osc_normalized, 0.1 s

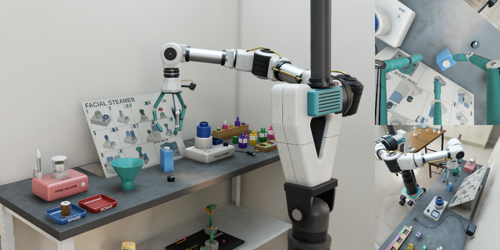R 640 -24 157, 0 -1 -100, -13 99 -1, 72, tips 0 -43 200, 37 21 199, -37 21 199. Camera -630 1038 533, 73 -65 -21, -67 -74 0

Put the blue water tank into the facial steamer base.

[-0.005, 0.017, -0.060, 0.000, 0.000, 0.000, 0.17, 0.000, 0.000, 0.000, 0.000, 0.000, 0.000, 0.000, 0.000, 0.000]
